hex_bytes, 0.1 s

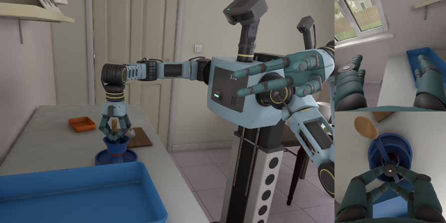R -162 368 803, 0 100 0, 99 0 -11, 19, tips 19 -18 130, 19 18 131, -19 5 126, -19 -6 126. L 177 72 417, -87 22 -43, -37 26 89, 112, tips 19 66 131, 19 -66 131, -19 -66 131, -19 66 131. Base. Camera 495, 2 31 95, 100 -7 0

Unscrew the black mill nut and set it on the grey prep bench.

80882B7FF7FE7FB57DF6E80D7BF82780085984D8008338278007CD827800800800800800800000800800800800800800800800800800800800800800800
